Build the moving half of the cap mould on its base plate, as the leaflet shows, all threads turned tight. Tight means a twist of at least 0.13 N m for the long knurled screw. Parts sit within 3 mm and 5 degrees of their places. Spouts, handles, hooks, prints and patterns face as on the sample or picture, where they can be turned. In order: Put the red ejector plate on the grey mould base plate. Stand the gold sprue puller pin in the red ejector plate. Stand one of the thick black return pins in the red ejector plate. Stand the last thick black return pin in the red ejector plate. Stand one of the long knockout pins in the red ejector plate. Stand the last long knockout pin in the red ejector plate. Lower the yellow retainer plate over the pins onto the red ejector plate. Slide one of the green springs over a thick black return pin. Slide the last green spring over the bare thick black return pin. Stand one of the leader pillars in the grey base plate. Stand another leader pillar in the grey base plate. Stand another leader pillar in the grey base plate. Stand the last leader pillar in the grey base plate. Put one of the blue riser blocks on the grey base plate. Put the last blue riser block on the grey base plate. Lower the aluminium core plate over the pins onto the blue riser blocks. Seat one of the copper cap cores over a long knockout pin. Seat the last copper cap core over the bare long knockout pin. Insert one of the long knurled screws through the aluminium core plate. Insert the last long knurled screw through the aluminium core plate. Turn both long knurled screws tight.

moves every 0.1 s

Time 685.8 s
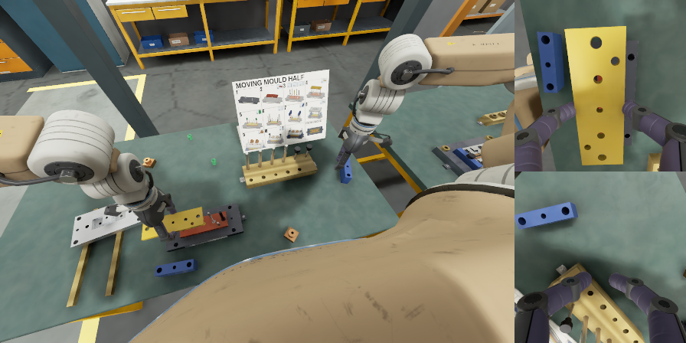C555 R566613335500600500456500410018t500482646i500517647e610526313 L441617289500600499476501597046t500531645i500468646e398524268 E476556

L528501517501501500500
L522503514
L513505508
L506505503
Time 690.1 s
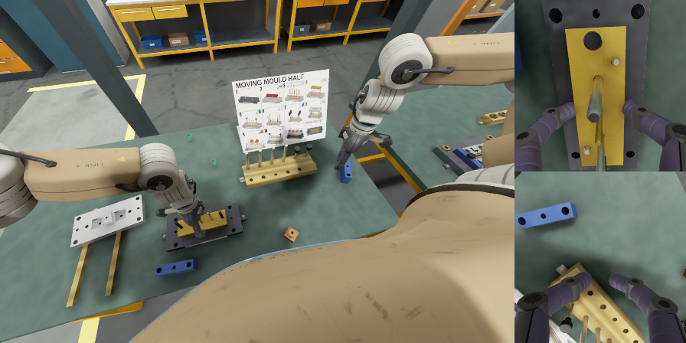C555 R566613335500600500456500410018t500482646i500517647e610526313 L451644296501600499477501597046t500531645i500468646e412543273 E476556

L499504499
L500500499
L500498498
hold
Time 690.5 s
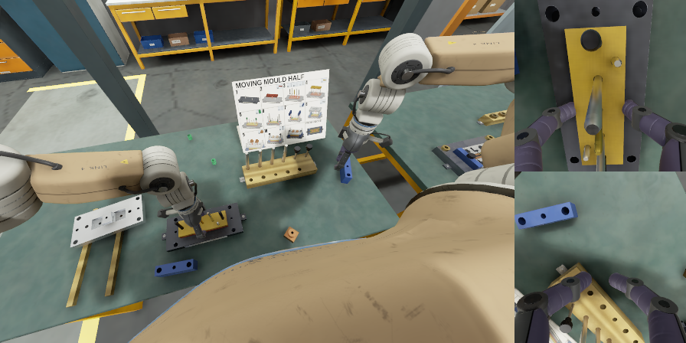C555 R566613335500600500456500410018t500482646i500517647e610526313 L451645296501600499477501597046t500531645i500468646e413544273 E476556

hold
L499499499t500473491i500540483
Lt500490498i500515497
Lt500501500i500499500
Lt500503500i500497500
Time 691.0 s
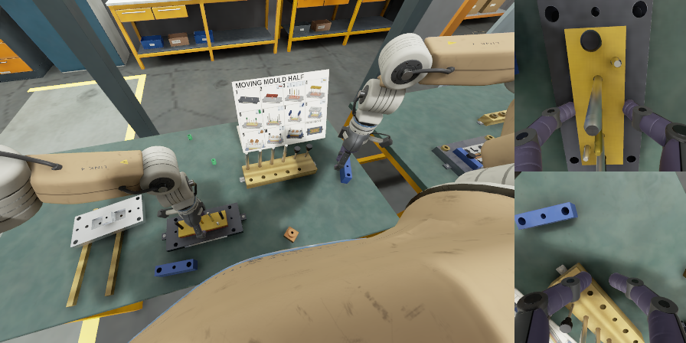C555 R566613335500600500456500410018t500482646i500517647e610526313 L451645296501600499477501597049t500532646i500467647e413544273 E476556

Lt500505500i500496500
hold
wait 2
Lt500501500i500499500
hold
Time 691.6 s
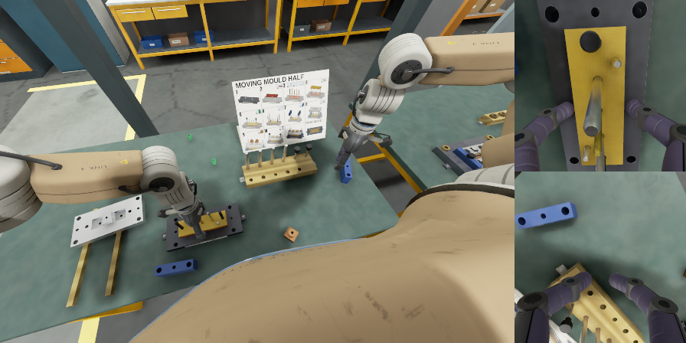C555 R566613335500600500456500410018t500482646i500517647e610526313 L451645296501600499477501597058t500537645i500463647e413544273 E476556

hold
Lt500501500
L500497498
L500490498
L499483499
L499478499
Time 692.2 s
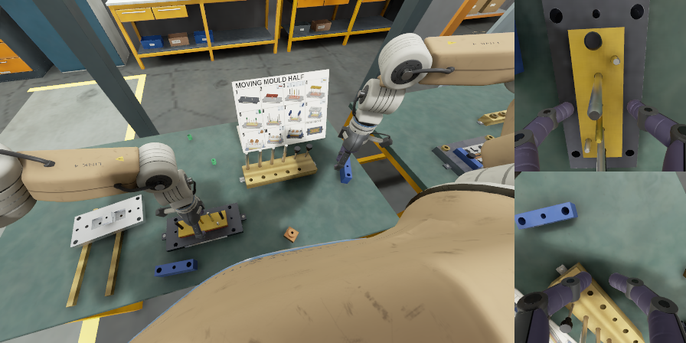C555 R566613335500600500456500410018t500482646i500517647e610526313 L451642296501600499477501597059t500538645i500463646e412542273 E476556

L499476499
L500476498
L500475498
L497473498
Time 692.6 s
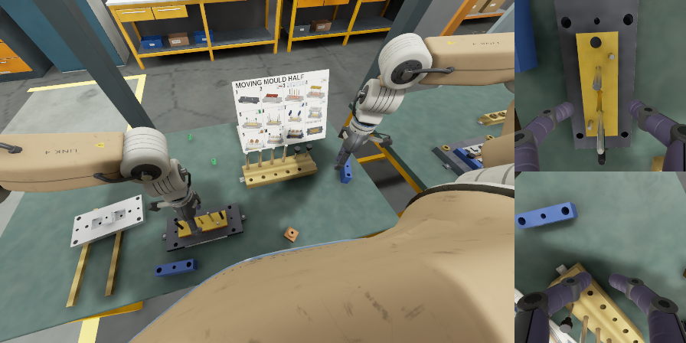C555 R566613335500600500456500410018t500482646i500517647e610526313 L451631296501600499477501597059t500538645i500463646e410535273 E476556

L492474497
L478476492e482479492
L464479486e470480485
L455483481
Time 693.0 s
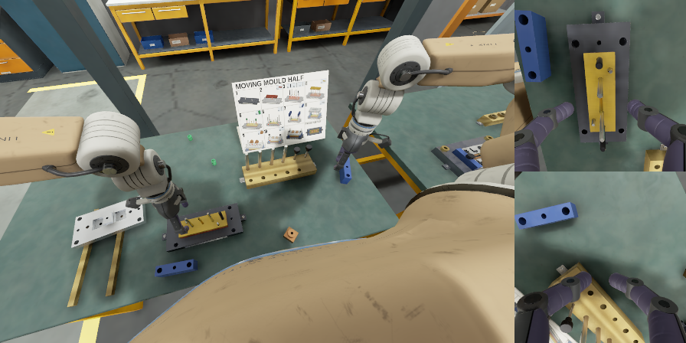C555 R566614335500600500456500410018t500482646i500517647e610526313 L442622293501600499477501597059t500538645i500463646e400527269 E476556

L453488476500500500500
L454491473
L454494471
L454495470
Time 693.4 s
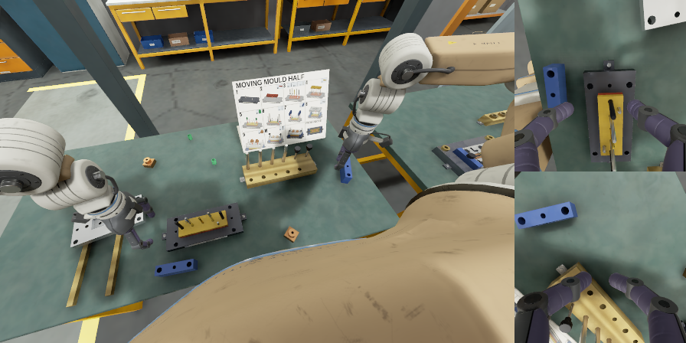C555 R566613335500600500456500410018t500482646i500517647e610526313 L422617283501600500477500597059t500538645i500463646e382523256 E476556

L455495470
L456496469
L456496469500500501500e475496456
L457495469
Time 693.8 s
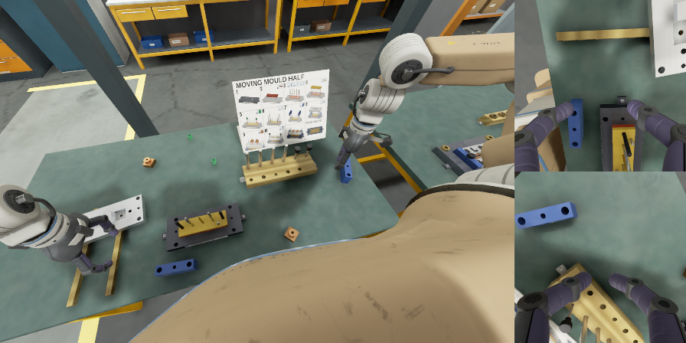C555 R566613335500600500456500410018t500482646i500517647e611526313 L402615270501600500477500597059t500538645i500463646e368522236 E476556

L457495469
L458494470
L460494471
L466495476
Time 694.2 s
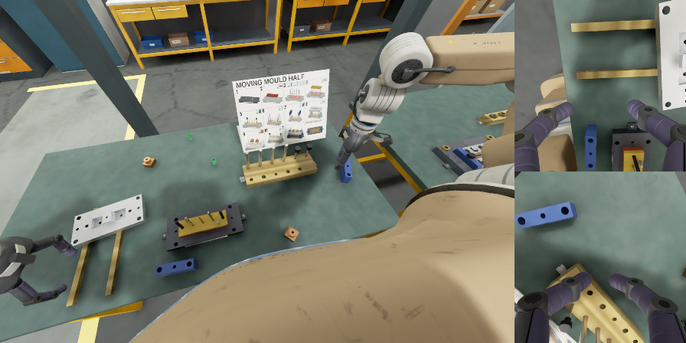C555 R566613335500600500456500410018t500482646i500517647e611526313 L384613258501600500477500597059t500538645i500463646e361523214 E476556

L471496481
L481498487
L488500491
L494500495
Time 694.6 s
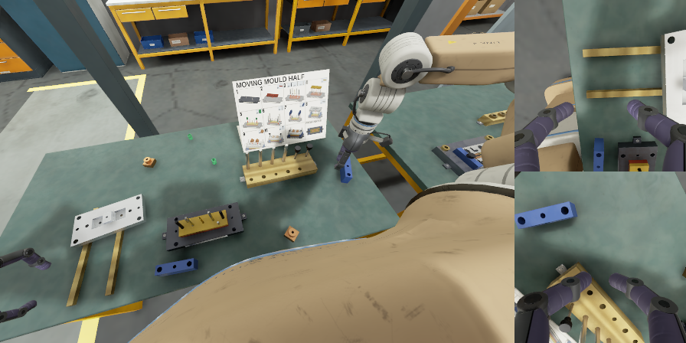C555 R566613335500600500456500410018t500482646i500517647e611526313 L375613252501600500477500597059t500538645i500463646e360525205 E476556

hold
hold
hold
hold
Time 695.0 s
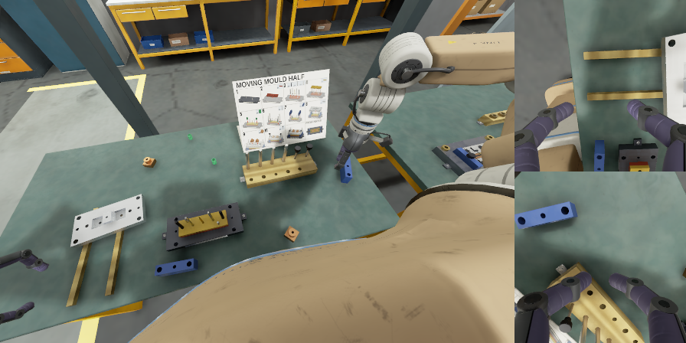C555 R566613335500600500456500410018t500482646i500517647e611526313 L374613252500600500477500597059t500538645i500463646e360526204 E476556

hold
L501499500
hold
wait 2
B500500502
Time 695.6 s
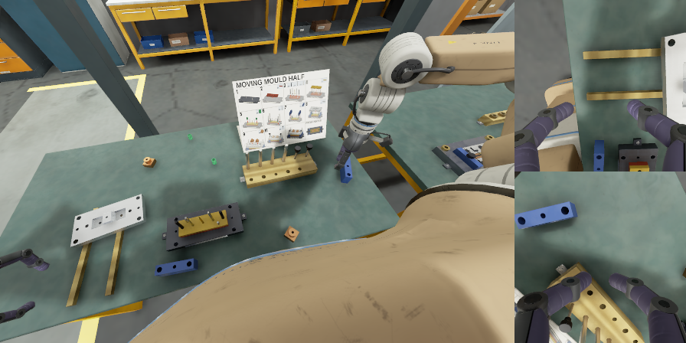C555 R566613335500600500456500410018t500482646i500517647e611526313 L374613252500600500477500597059t500538645i500463646e360526204 E476556

B500500510
B501501520
B502502530
B502503540
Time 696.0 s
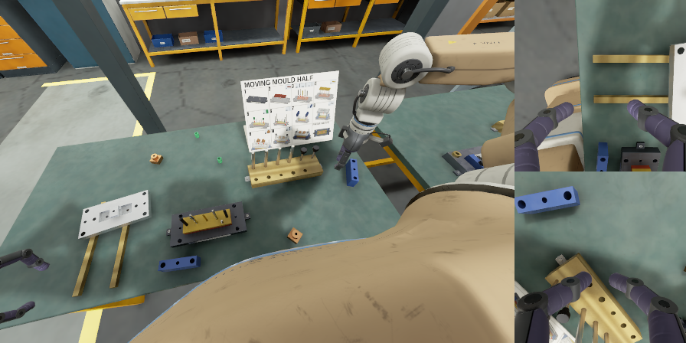C555 R566613335500600500456500410018t500482646i500517647e610526313 L374613252500600500477500597059t500538645i500463646e359526205 E476556

L500499499 B502504550
B502504558
B502504563
B503504569
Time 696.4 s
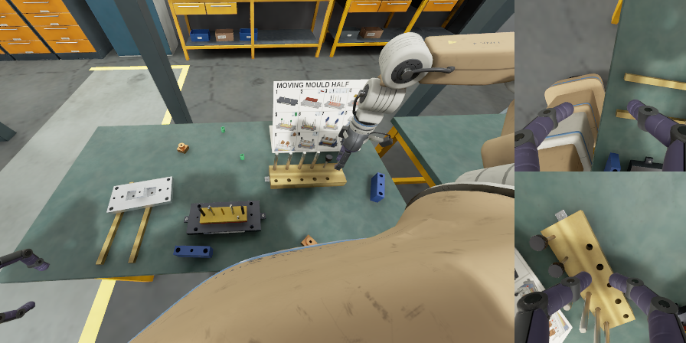C555 R566613335500600500456500410018t500482646i500517647e611526313 L374613252500600500477500597059t500538645i500463646e360526204 E476556

B503505575
B503506578
B503506579
B503505578
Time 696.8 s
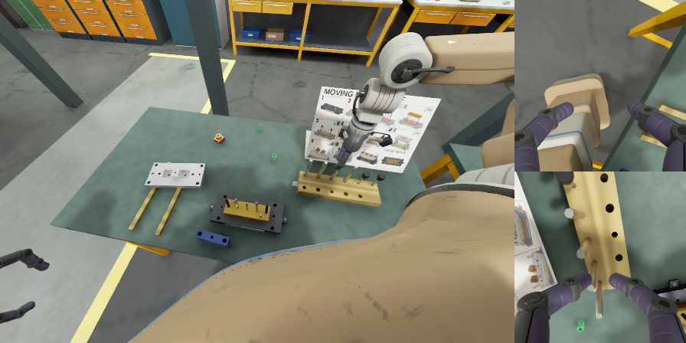C555 R566613335500600500456500410018t500482646i500517647e611526313 L374613252500600500477500597059t500538645i500463646e360526204 E476556

B503505579
B503505575
B503504568
B503504565
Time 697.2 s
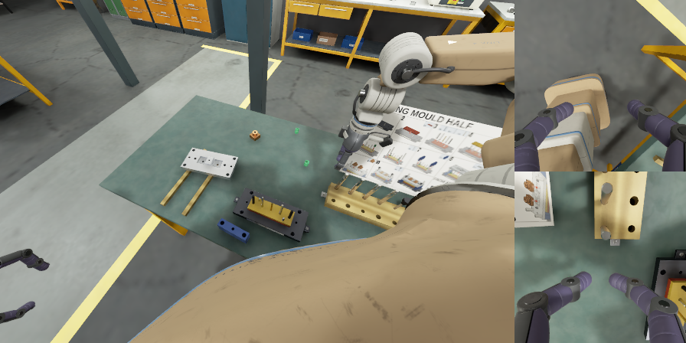C555 R566613335500600500456500410018t500482646i500517647e611526313 L374613252500600500477500597059t500538645i500463646e360526204 E476556

B502504558
B502504549
B502503539
B501502531
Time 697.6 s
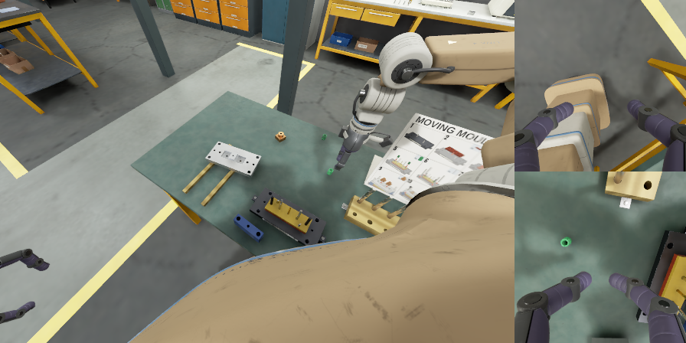C555 R566613335500600500456500410018t500482646i500517647e611526313 L374613252500600500477500597059t500538645i500463646e360526204 E476556

B500501520
B500500508
hold
hold
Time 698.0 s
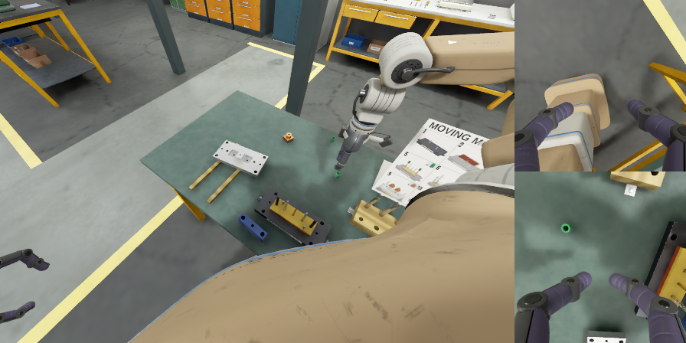C555 R566613335500600500456500410018t500482646i500517647e611526313 L374613252500600500477500597059t500538645i500463646e360526205 E476556

hold
hold
R505506502t500496500i500504500
R511515507500499500500t500494500i500506500
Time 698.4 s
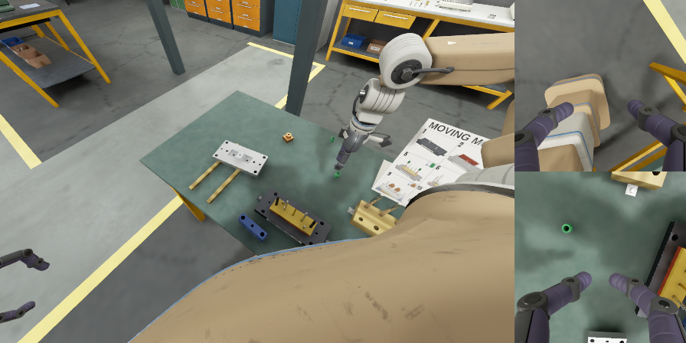C555 R567614336500600500456500410019t500482646i500518647e611527313 L374613252500600500477500597059t500538645i500463646e360526205 E476556

R518526512500498500500t500494500
R522534514500497500500
R524536516501497500500
R523535515501497500500
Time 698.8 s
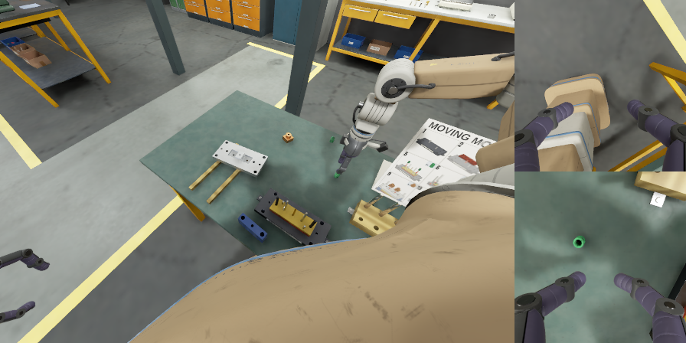C555 R576628342500600499459499409030t500476646i500523647e611532313 L374613252500600500477500597059t500538645i500463646e360526204 E476556

R520531513501497500500
R517525511
R512518507502499500500
R507512504501499500500e499509499
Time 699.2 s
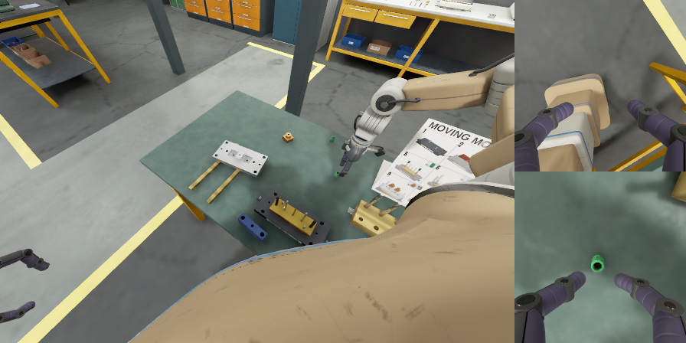C555 R583640347500600500462500407031t500476646i500523647e610536314 L374613252500600500477500597059t500538645i500463646e360526204 E476556

R503506501e499507500
hold
hold
hold
hold
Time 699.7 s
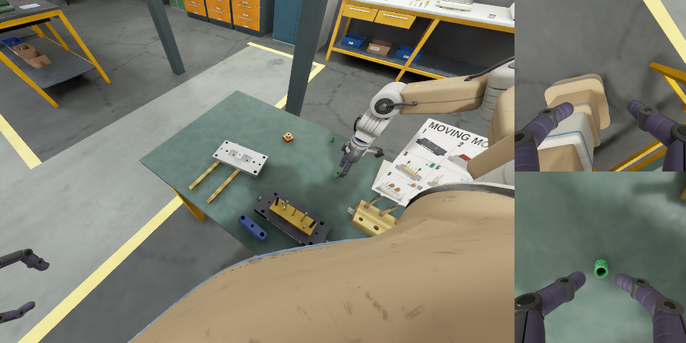C555 R584642347500600500463500407031t500476646i500523647e610538314 L374613252500600500477500597059t500538645i500463646e360526204 E476556

hold
R499498499
R498498499
hold
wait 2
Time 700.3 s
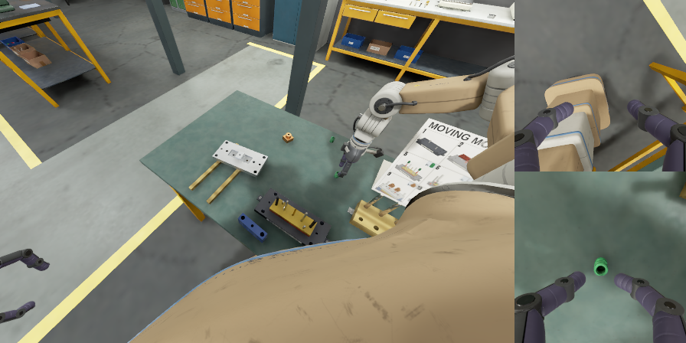C555 R583642347500600500463500407031t500476646i500523647e610538314 L374613252500600500477500597059t500538645i500463646e360526204 E476556

R500507498501500501500
R500514498
R501514499
R501511499
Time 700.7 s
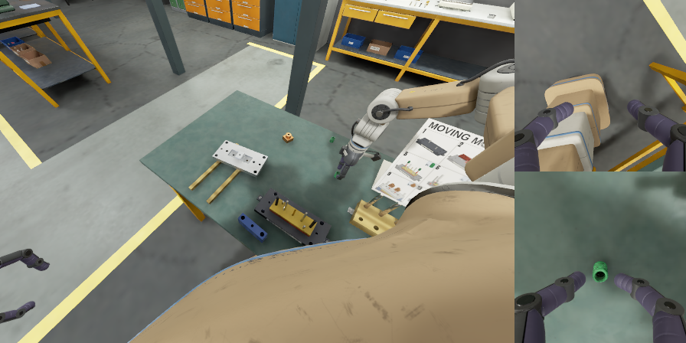C555 R583647347500600500463500407031t500476646i500523647e609540315 L374613252500600500477500597059t500538645i500463646e360525204 E476556

R500510499
R500509499
R500505499
hold
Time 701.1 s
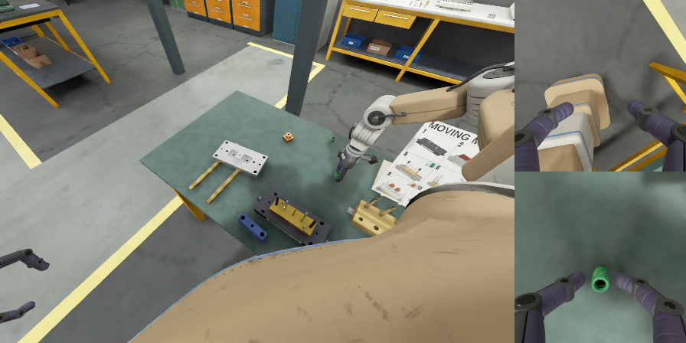C555 R583651347500600500463500407031t500476646i500523647e607542316 L374613252500600500477500597059t500538645i500463646e360526204 E476556

hold
hold
Rt500504500i500495500
R500499499500499500500
Rt500504500i500495500
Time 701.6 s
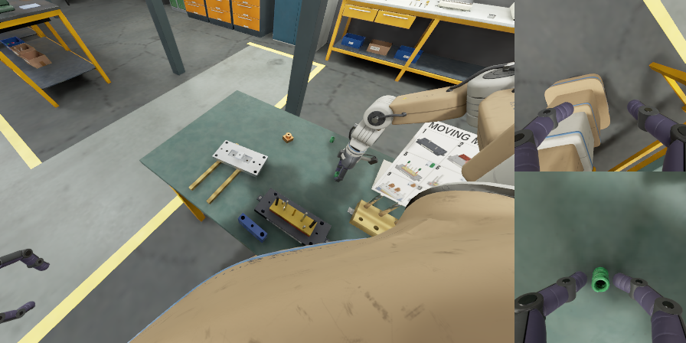C555 R583651347500600500463500407025t500479646i500520647e607542316 L374613252500600500477500597059t500538645i500463646e360526204 E476556

Rt500504500i500495500
Rt500504500i500496500
Rt500504500
Rt500502499i500495498
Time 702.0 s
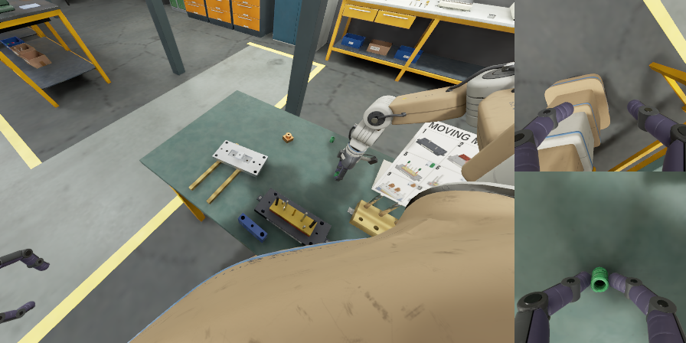C555 R583651347500600500464500407016t500483646i500516647e607542316 L374613252500600500477500597059t500538645i500463646e360526204 E476556

Rt500505498i500490497
Rt500506498i500490496
Ri500492497
R500497499t500507498i500491497
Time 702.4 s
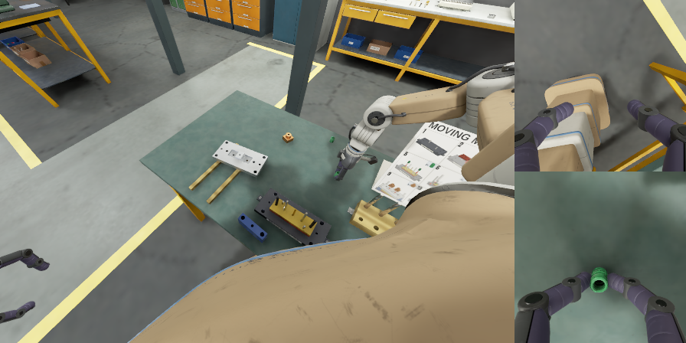C555 R583651347500600500463500407013t500484645i500514646e607542316 L374613252500600500477500597059t500538645i500463646e360525204 E476556

R497490497t500510497i500487495
R491482494t500510496i500486494
R478479487
R465479481t500508497i500486495
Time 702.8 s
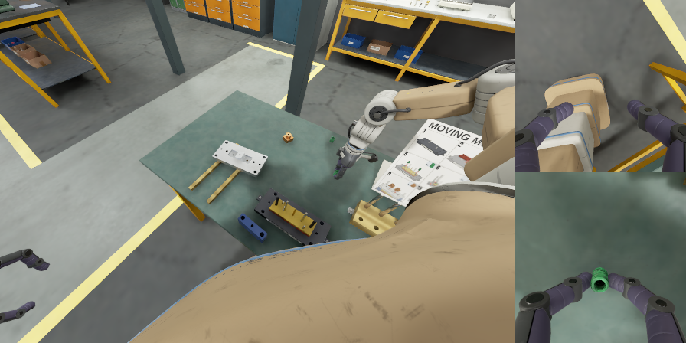C555 R578645345500600501463501407012t500485645i500514646e608540315 L374613252500600500477500597059t500538645i500463646e360526204 E476556

R458480477e486492512
R455481476i500487495
R453480475t500507497i500488495
R454480475i500489496
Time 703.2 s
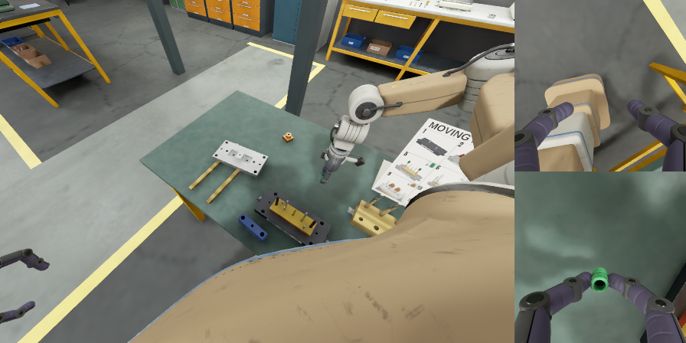C555 R559637335500600501464501407013t500485646i500514646e602537321 L374613252500600500477500597059t500538645i500463646e360525205 E476556

R455480475t500506498i500490497
R454480475i500491497
R455481475
R455481474t500506498e452490516 Le500501502
